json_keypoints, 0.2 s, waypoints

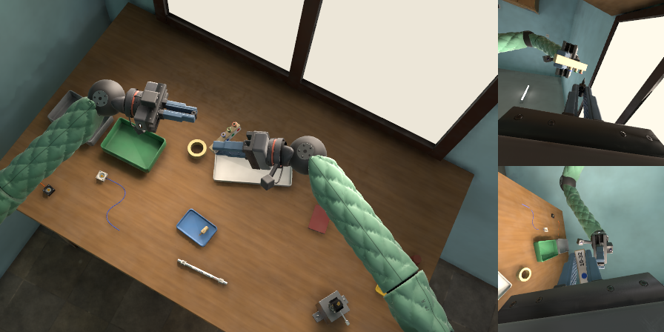R 714 -60 317, -16 96 -23, -5 22 97, 17. L 762 30 340, 12 -99 5, 99 12 -7, 11. Camera 242 -249 1471, 36 9 -93, 33 -94 4
{"right": {"points": [733.0, -175.2, 344.3, 714.8, -64.0, 299.0, 713.0, -55.8, 335.0]}, "left": {"points": [747.8, 148.8, 334.7, 777.5, 31.7, 339.3, 747.2, 28.0, 341.5]}}

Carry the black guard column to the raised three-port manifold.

{"right": {"points": [735.6, -168.1, 341.5, 720.8, -51.7, 314.4, 720.7, -48.8, 334.2]}, "left": {"points": [753.6, 149.8, 334.0, 778.6, 32.9, 348.6, 758.7, 30.4, 349.0]}}
